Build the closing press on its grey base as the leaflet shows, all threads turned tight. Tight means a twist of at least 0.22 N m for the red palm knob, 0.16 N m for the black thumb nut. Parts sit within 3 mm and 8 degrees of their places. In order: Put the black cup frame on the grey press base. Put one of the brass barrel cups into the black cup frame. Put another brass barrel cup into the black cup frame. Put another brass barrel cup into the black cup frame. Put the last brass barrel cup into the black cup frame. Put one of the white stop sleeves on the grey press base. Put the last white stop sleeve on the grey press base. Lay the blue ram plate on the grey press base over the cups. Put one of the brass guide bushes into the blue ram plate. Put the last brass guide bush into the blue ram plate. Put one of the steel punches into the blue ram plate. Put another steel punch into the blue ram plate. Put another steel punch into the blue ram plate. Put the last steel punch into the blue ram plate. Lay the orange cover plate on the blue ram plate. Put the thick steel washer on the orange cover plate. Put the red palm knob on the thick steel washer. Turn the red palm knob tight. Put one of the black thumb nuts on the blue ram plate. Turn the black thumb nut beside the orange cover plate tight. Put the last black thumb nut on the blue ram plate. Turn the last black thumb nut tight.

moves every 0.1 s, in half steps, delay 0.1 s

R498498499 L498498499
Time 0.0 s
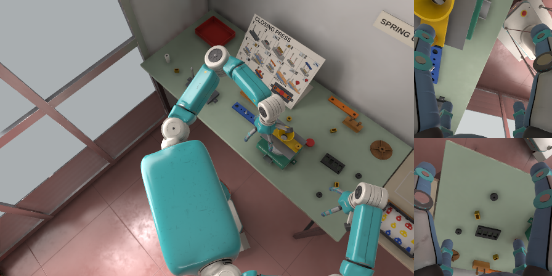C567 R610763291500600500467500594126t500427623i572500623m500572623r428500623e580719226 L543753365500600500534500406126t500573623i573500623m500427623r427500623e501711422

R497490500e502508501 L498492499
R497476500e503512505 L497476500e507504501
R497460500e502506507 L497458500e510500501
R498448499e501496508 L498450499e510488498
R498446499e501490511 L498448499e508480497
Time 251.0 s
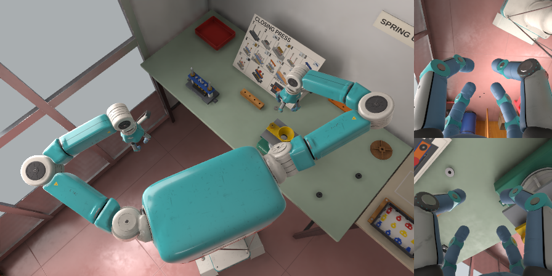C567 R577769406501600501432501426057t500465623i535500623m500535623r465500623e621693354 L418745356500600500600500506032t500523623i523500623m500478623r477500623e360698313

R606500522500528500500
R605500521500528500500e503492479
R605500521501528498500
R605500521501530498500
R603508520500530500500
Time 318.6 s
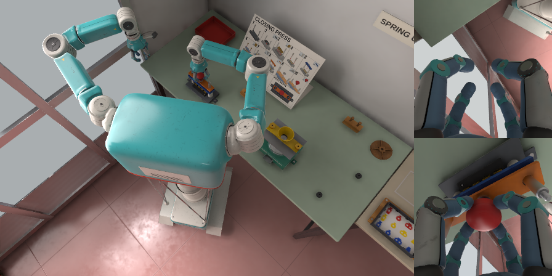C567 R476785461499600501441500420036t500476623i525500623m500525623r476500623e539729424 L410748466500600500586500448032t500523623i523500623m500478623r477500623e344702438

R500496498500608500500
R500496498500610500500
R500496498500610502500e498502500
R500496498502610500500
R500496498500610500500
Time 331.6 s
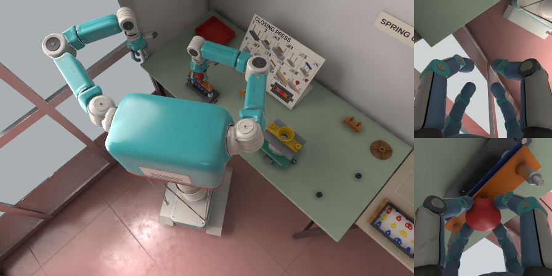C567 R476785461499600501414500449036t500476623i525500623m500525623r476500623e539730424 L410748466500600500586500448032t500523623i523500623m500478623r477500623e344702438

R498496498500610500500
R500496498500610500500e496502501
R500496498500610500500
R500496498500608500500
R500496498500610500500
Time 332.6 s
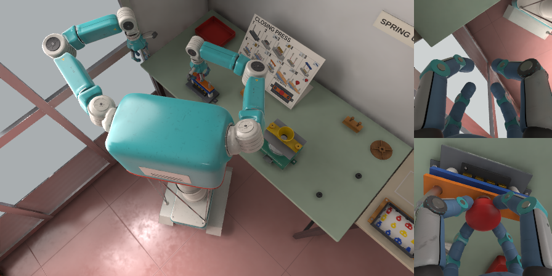C567 R476785460502600500482500598036t500476623i525500623m500525623r476500623e537735423 L410748466500600500586500448032t500523623i523500623m500478623r477500623e344702438

R500496498500610500500
R500496498500608500500
R500496498500608500500
R500496498502610500500
R500496500500610500500e499512496
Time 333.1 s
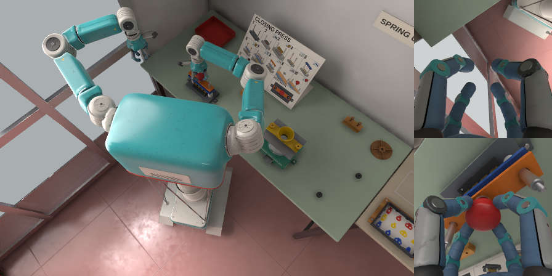C567 R476785460501600498573501568036t500476623i525500623m500525623r476500623e536739422 L410748466500600500586500448032t500523623i523500623m500478623r477500623e344702438

R500496500500610500500
R500496498500604500500
R500496498500568500500
hold
hold
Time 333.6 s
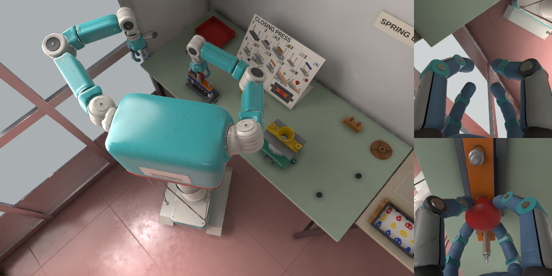C567 R476785460499600498599500488036t500476623i525500623m500525623r475500623e536743421 L410748466500600500586500448032t500523623i523500623m500478623r477500623e344702438

hold
Rt500504499i493500498m500494498r507500498
Rt500499500i499500500m500499500r501500500
Rt500499500i501500500m500501500r499500500
R500498498502496500500t500497500i503500500m500503500r497500500
R500498498502462500500t500497500i504500500m500504500r496500500
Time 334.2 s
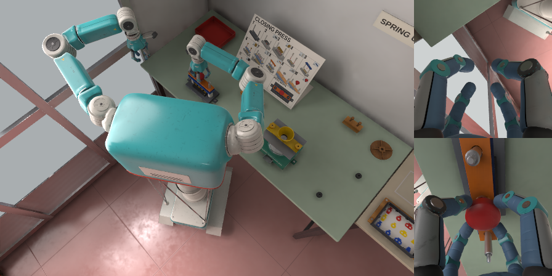C567 R476785460499600498599500486039t500474623i526500624m500526623r474500623e535743421 L410748466500600500586500448032t500523623i523500623m500478623r477500623e344702438

R500498498500426500500t500497500
R500496498500410500500i503500500
R500498498500406500500t500498500e503480506
R500496500500404500500m500501500r499500500
R500496500500404498500
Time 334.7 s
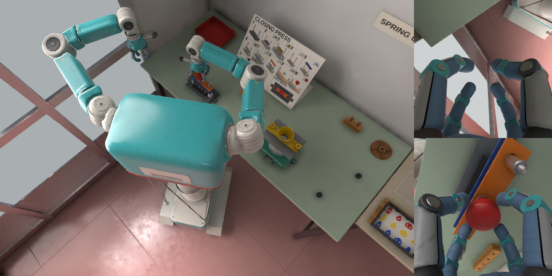C567 R476785460500600499584500554046t500470623i530500624m500530623r470500623e536740422 L410748466500600500586500448032t500523623i523500623m500478623r477500623e344702438

R500498498500404500500
R499498496500404500500
R500498498500404500500
R500496498500404500500t500504500i495500500m500496500r505500500
R500496498500406500500t500505500i494500500m500495500e505482503
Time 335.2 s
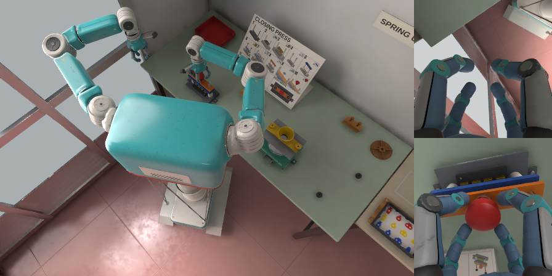C567 R476785461501600499511500599048t500470623i530500624m500530623r470500623e537736423 L410748466500600500586500448032t500523623i523500623m500478623r477500623e344702438

R500496498500404500500t500505500i494500500m500495500r506500500
R500498498500404500500t500505500i494500500m500495500r506500500
R500498498500418500500t500501499i497500499m500498499r502500499
R500498500502488500500t500506498i490500496m500491497r510500496
R500498500500564500500t500511495i483500492m500484493r517500492
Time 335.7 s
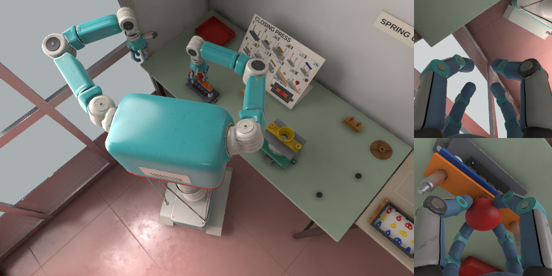C567 R476785460501600500438500579038t500474623i526500624m500526623r474500624e538733423 L410748466500600500586500448032t500523623i523500623m500478623r477500623e344702438

R500496498500600500500t500514494i479500490m500480491r520500490
R500496498500608500500m500481492r520500491e496508499
R500496498500610500500m500482492
R500496498500604500500r519500492
R500496498500566500500
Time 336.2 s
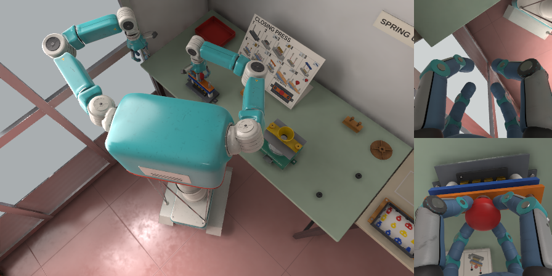C567 R476785460501600499523500597035t500476622i524500623m500524622r476500623e537736423 L410748466500600500586500448032t500523623i523500623m500478623r477500623e344702438

R500498498500528500500
hold
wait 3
Rt500506498i490500497m500491497r510500497
Rt500499500i499500500m500499500r501500500
Rt500498500i501500500m500501500r499500500
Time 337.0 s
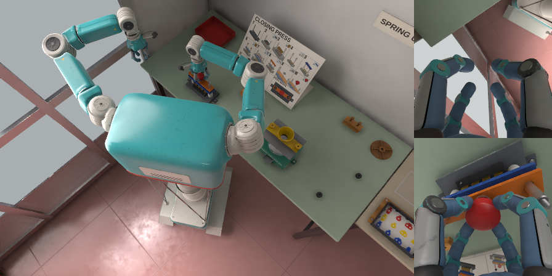C567 R476785460501600499541501591036t500476623i524500623m500525623r475500623e537737423 L410748466500600500586500448032t500523623i523500623m500478623r477500623e344702438

Rt500497500i503500500m500502500r498500500
Rt500497500i503500500m500503500r497500500
Rt500495500i506500500m500505500r494500500
Rm500505500
hold
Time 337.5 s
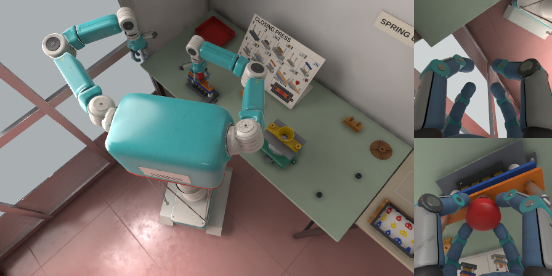C567 R476785460501600499542501591046t500470623i529500623m500529623r471500623e537737423 L410748466500600500586500448032t500523623i523500623m500478623r477500623e344702438

hold
hold
R500480498
R500454498
R500448498
R500470498
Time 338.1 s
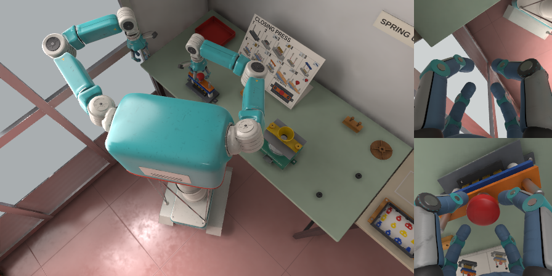C567 R476781460501600499542500591050t500468623i532500623m500532623r468500623e537735423 L410748466500600500586500448032t500523623i523500623m500478623r477500623e344702438

hold
hold
hold
R530482488500498500500t500504500i495500500m500496500r505500500
R563470479502496500500e569474490
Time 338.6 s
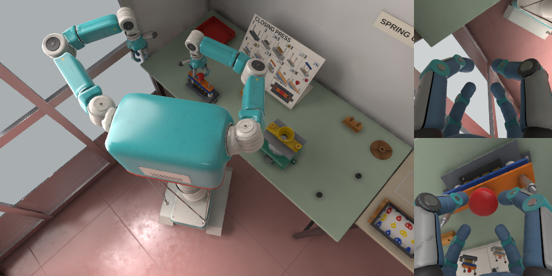C567 R477778460501600499542501591050t500469623i532500623m500532623r468500623e537733424 L410748466500600500586500448032t500523623i523500623m500478623r477500623e344702438

R588474470502496500500i495500500m500496500r505500500e596468479
R598484466500496500500t500501500i498500499m500498500r502500499e600482468
R601490464498494500500t500505499i491500497m500492498r508500497e598498458
R603490463t500501500i497500499m500498499r503500499e595500450
R603492465500496500500t500506498i491500497m500491497r509500497e590496445
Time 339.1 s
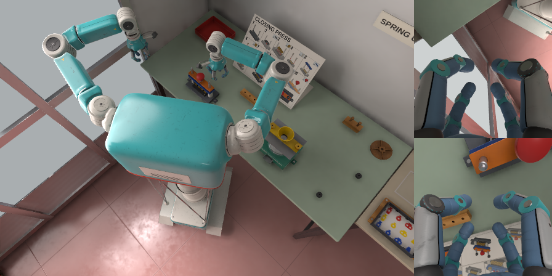C567 R501773452501600500538500592037t500474622i524500622m500525622r476500622e560729417 L410748466500600500586500448032t500523623i523500623m500478623r477500623e344702438

R602492466500494500500t500501500i500500501m500499500r500500501
R601492464498494500500t500505498i493500498m500492498r507500498
R603492463500494500500t500497501i505500502m500504502r495500502
R603492463500494498500t500497502m500505502r495500502
R601490462500496498500
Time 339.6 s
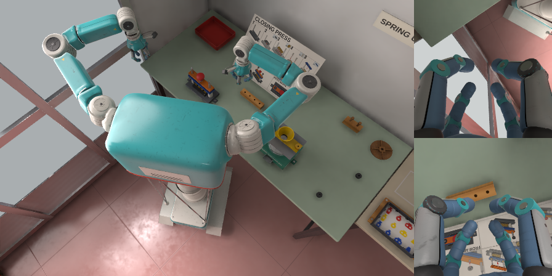C567 R529771443500600500533500594031t500477622i521500622m500521621r479500621e583727400 L410748466500600500586500448032t500523623i523500623m500478623r477500623e344702438

R598492458500496500500
R597494454500494500500
R595494451
R592496447498496500500
R589496443498494500500
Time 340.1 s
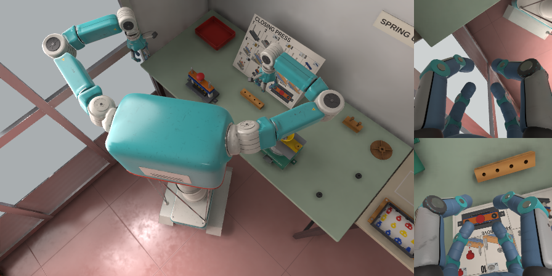C567 R556770431501600500530500596038t500474623i525500623m500526623r475500623e598722376 L410748466500600500586500448032t500523623i523500623m500478623r477500623e344702438

R589496439500494500500
R588498435500494500500
R586498434500496500500
R586496436500496500500
R586498436500494500500
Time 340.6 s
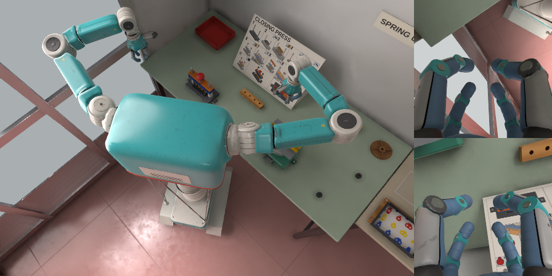C567 R582770413500600500524500597038t500474623i525500623m500526623r475500623e602706344 L410748466500600500586500448032t500523623i523500623m500478623r477500623e344702438

R585498432500494500500
R581498431500494498500
R579498429
R578498427500496500500e468450455
R578498423500494500500
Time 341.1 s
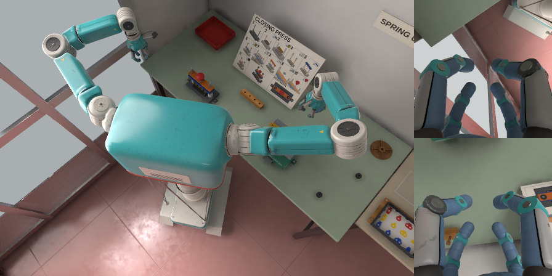C567 R602770396501600499520500598038t500474623i525500623m500526623r475500623e595691330 L410748466500600500586500448032t500523623i523500623m500478623r477500623e344702438

R575498421500494500500
R573498420500494500500
R571498418500494500500
R570498416500494500500
R570498416500494500500
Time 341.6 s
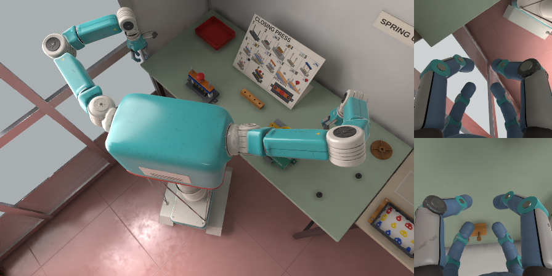C567 R622770374500600500515500599038t500474623i525500623m500526623r475500623e588682322 L410748466500600500586500448032t500523623i523500623m500478623r477500623e344702438

R571498418500494500500
R571498418500494500500
R571498418498494500500
R569500419500494500500
R567502421500494500500
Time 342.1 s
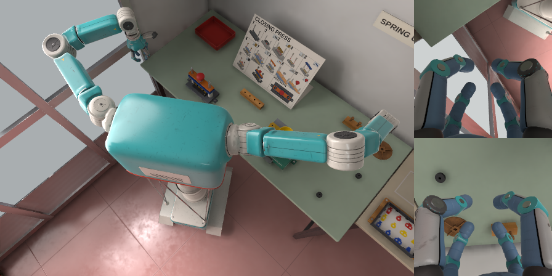C567 R641770352500600500510500599038t500474623i525500623m500526623r475500623e586682318 L410748466500600500586500448032t500523623i523500623m500478623r477500623e344702438

R565508423500494498500
R555522435500494498500
R544540449
R530562466500496500500
R517580481500494500500
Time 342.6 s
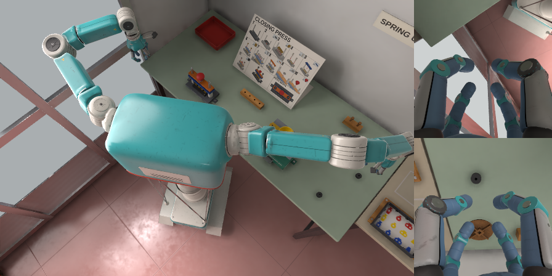C567 R656776335500600500506500600038t500474623i525500623m500526623r475500623e592690321 L410748466500600500586500448032t500523623i523500623m500478623r477500623e344702438

R506594491500494500500
R502596498500496498500
R500572500
R500542498
R500528498500498500500
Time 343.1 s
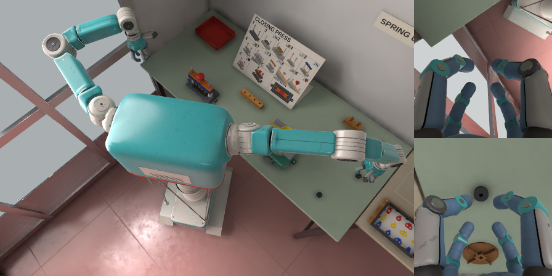C567 R658799333500600500502500600038t500474623i525500623m500526623r475500623e599702329 L410748466500600500586500448032t500523623i523500623m500478623r477500623e344702438

R500526500
R500526500
R500526500
R498522500
R500510498
